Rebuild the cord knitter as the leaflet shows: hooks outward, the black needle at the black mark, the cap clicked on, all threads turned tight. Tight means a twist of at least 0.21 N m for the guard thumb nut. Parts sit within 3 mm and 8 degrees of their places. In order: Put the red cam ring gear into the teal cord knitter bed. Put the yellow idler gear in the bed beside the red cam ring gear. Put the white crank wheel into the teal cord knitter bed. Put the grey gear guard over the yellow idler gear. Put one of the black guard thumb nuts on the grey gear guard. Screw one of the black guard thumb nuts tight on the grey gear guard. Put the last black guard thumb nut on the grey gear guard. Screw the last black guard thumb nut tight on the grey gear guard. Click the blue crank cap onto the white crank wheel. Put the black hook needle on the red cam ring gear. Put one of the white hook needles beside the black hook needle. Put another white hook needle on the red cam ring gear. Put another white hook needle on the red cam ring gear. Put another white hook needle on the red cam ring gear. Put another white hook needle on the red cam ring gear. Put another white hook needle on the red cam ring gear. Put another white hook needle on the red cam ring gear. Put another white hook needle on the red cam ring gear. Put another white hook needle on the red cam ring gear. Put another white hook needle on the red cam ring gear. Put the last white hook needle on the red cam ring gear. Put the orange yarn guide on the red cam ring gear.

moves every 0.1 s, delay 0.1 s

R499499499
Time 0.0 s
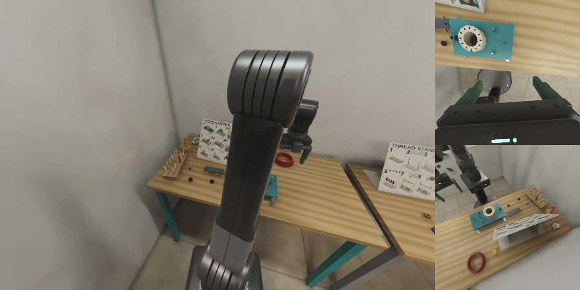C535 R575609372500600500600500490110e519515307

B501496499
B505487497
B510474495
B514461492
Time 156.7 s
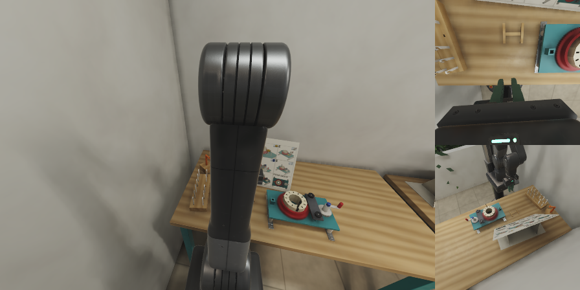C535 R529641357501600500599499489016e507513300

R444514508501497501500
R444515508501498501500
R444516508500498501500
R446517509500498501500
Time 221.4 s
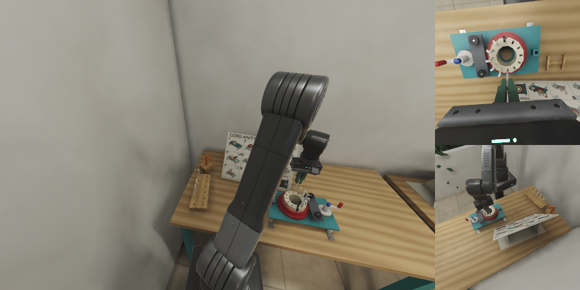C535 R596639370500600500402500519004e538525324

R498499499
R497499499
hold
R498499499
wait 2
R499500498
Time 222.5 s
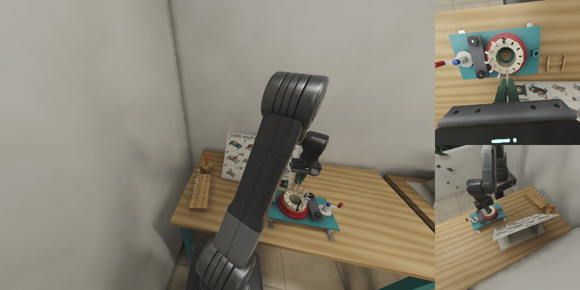C535 R595640370500600500402500519004e538525324

R499512499
R499513499
R499513499
R499513499
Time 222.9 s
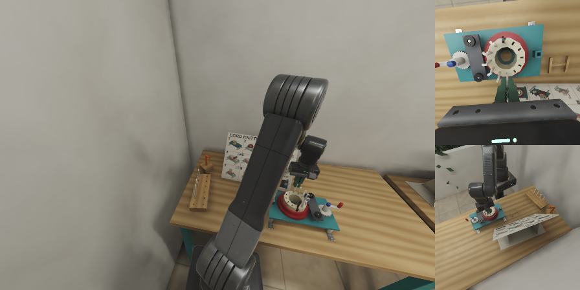C535 R595646370500600500402500519004e539527326

R499512499
R499508499
R499504500
hold
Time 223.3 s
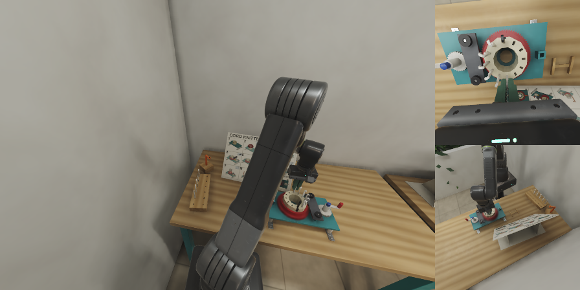C535 R595650369500600500402500519004e541528328

R499500499
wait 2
R499499499500500500510
R499499500500500500506
hold
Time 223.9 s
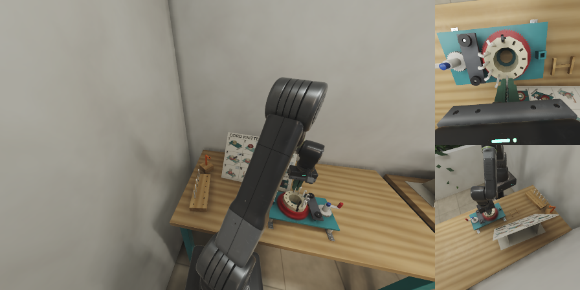C535 R595651369500600500402500519004e541529329

hold
hold
hold
R499497499
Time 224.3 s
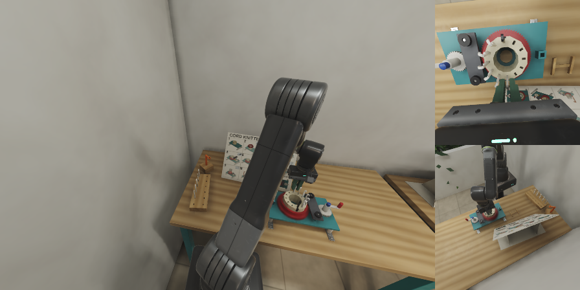C535 R595651370500600500402500519009e542529329

R499486499
R498474499500499499507
R492463499500495499500
R483458500500490500500
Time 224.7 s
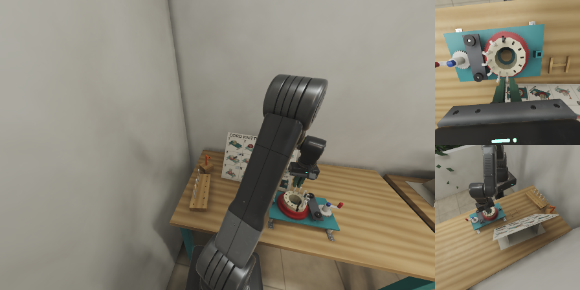C535 R595644370500600500402500518009e539527326

R467464501500482500500
R453476502500474500500
R444489502500467500500
R442498501500463501500
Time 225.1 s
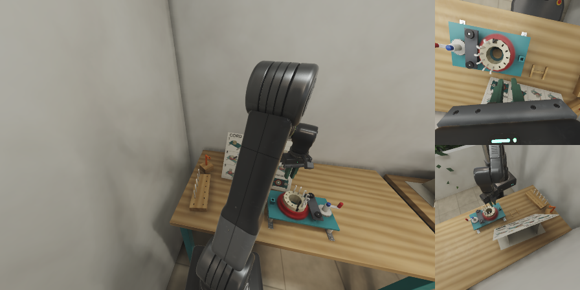C535 R580631370501600500401501487016e528520317

R442504501500460501500
R444507502500458500500
R446509502500457500500
R448509502500457501500
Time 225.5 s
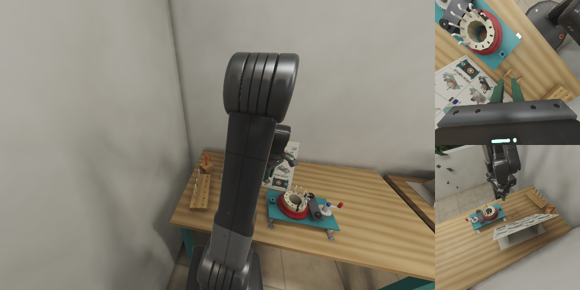C535 R556633371501600500425501434016e517516312

R450509502500456501500
R451509502500456501500
R451509501500457500500
R451509501500457500500
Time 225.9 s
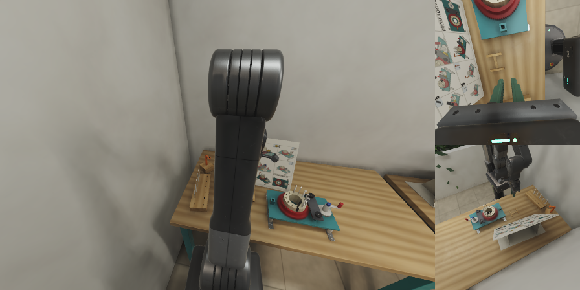C535 R535636372501600500480500402016e510515309

R451508502500456501500
R451508503500456501500
R449509502500457501500
R448510502500457501500
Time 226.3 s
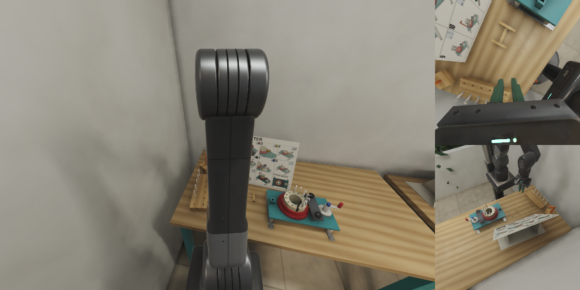C535 R514640373501600500543500410016e504515309

R446511502500457501500
R444512502500458500500
R444513503500461500500
R445516503499464501500
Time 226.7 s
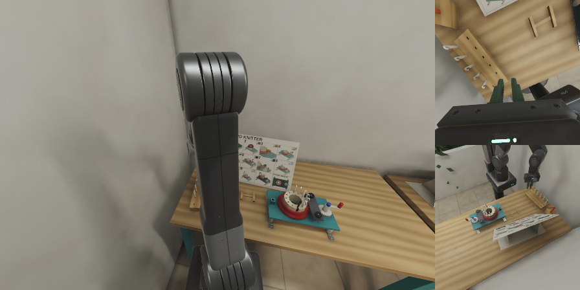C535 R491645374501600500587499451016e496516312

R448521503500470501500
R455525502500476501500
R469525501500484501500
R484521501500491501500
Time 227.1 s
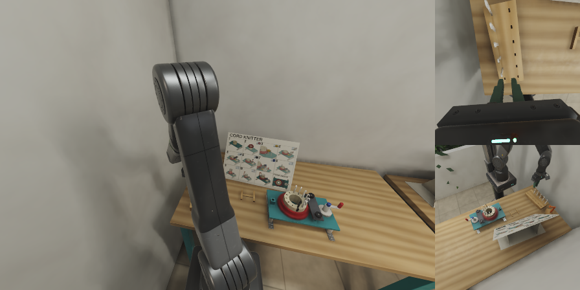C535 R471654375501600500600499490016e485520320

R495513500
R499504500500499501500
hold
hold
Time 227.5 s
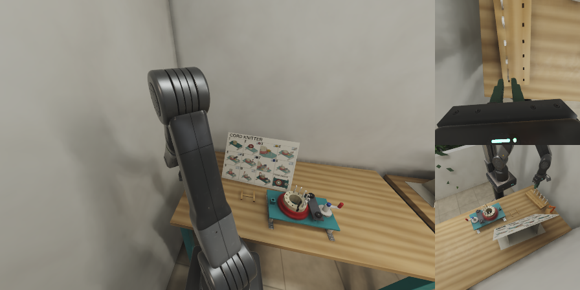C535 R468658375500600500600500496016e480523324

R501500499
hold
R502500499
R503500499
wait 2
